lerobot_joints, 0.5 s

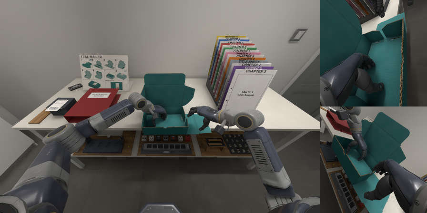R joints 64 45 -59 112 64 -73 -10, 490 -186 894, 23 23 -95, 78 54 32, 76, tips 15 2 125, 21 92 125, 4 92 125, -12 92 122, -27 91 109. L joints 25 71 -79 78 71 -60 -2, 562 6 817, 0 -1 -100, -62 78 0, 60, tips 22 -7 124, 21 -83 125, 4 -81 125, -12 -85 121, -28 -87 109. Torso joints 460. Base. Head 0 41. Camera 113 -1 1330, 75 0 -66, 0 -100 0
{"right_j1.pos": 64.3, "right_j2.pos": 45.1, "right_j3.pos": -59.1, "right_j4.pos": 112.4, "right_j5.pos": 64.1, "right_j6.pos": -73.4, "right_j7.pos": -10.3, "right_grip.pos": 79, "right_thumb_x.pos": 15.3, "right_thumb_y.pos": 1.7, "right_thumb_z.pos": 124.6, "right_index_x.pos": 20.6, "right_index_y.pos": 92.4, "right_index_z.pos": 125.5, "right_middle_x.pos": 3.9, "right_middle_y.pos": 92.4, "right_middle_z.pos": 125.5, "right_ring_x.pos": -12.2, "right_ring_y.pos": 92.2, "right_ring_z.pos": 122.1, "right_little_x.pos": -27.0, "right_little_y.pos": 90.9, "right_little_z.pos": 108.6, "left_j1.pos": 24.8, "left_j2.pos": 71.3, "left_j3.pos": -78.6, "left_j4.pos": 78.1, "left_j5.pos": 70.7, "left_j6.pos": -59.7, "left_j7.pos": -1.6, "left_grip.pos": 62, "left_thumb_x.pos": 21.7, "left_thumb_y.pos": -7.4, "left_thumb_z.pos": 124.2, "left_index_x.pos": 21.0, "left_index_y.pos": -82.8, "left_index_z.pos": 124.9, "left_middle_x.pos": 3.9, "left_middle_y.pos": -81.2, "left_middle_z.pos": 124.5, "left_ring_x.pos": -12.3, "left_ring_y.pos": -84.6, "left_ring_z.pos": 121.4, "left_little_x.pos": -27.6, "left_little_y.pos": -87.0, "left_little_z.pos": 109.3, "t1.pos": 459.8, "forward.pos": 0.0, "left.pos": 0.0, "turn_left.pos": 0.0, "pan.pos": 0.2, "tilt.pos": 41.1}

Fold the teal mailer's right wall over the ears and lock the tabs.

{"right_j1.pos": 64.7, "right_j2.pos": 50.2, "right_j3.pos": -49.7, "right_j4.pos": 80.7, "right_j5.pos": 102.0, "right_j6.pos": -88.0, "right_j7.pos": -62.7, "right_grip.pos": 81, "right_thumb_x.pos": 15.4, "right_thumb_y.pos": 0.4, "right_thumb_z.pos": 125.0, "right_index_x.pos": 20.5, "right_index_y.pos": 92.9, "right_index_z.pos": 125.4, "right_middle_x.pos": 3.9, "right_middle_y.pos": 93.8, "right_middle_z.pos": 125.3, "right_ring_x.pos": -12.1, "right_ring_y.pos": 94.3, "right_ring_z.pos": 121.4, "right_little_x.pos": -27.3, "right_little_y.pos": 94.6, "right_little_z.pos": 106.7, "left_j1.pos": 25.4, "left_j2.pos": 69.9, "left_j3.pos": -79.4, "left_j4.pos": 77.4, "left_j5.pos": 70.2, "left_j6.pos": -58.4, "left_j7.pos": -3.2, "left_grip.pos": 62, "left_thumb_x.pos": 14.7, "left_thumb_y.pos": -9.4, "left_thumb_z.pos": 125.0, "left_index_x.pos": 21.0, "left_index_y.pos": -82.5, "left_index_z.pos": 125.2, "left_middle_x.pos": 3.8, "left_middle_y.pos": -82.8, "left_middle_z.pos": 124.7, "left_ring_x.pos": -12.3, "left_ring_y.pos": -84.8, "left_ring_z.pos": 121.4, "left_little_x.pos": -27.8, "left_little_y.pos": -87.1, "left_little_z.pos": 109.3, "t1.pos": 458.8, "forward.pos": 0.0, "left.pos": 0.0, "turn_left.pos": 0.0, "pan.pos": 0.2, "tilt.pos": 41.1}
